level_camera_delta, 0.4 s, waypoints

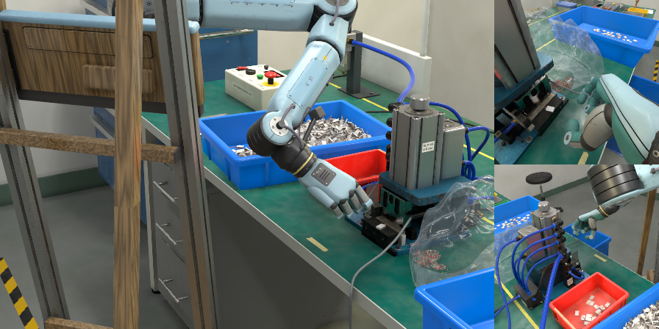R 213 719 1525, 42 82 38, 67 0 -75, 17, tips 17 24 106, 17 69 107, 6 44 74, -10 40 66, -21 39 59. Camera 820, 0 38 93, 100 1 0

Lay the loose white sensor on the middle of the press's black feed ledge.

R491497495500500500501t500500500i500500500m500500500r500500499l500500499
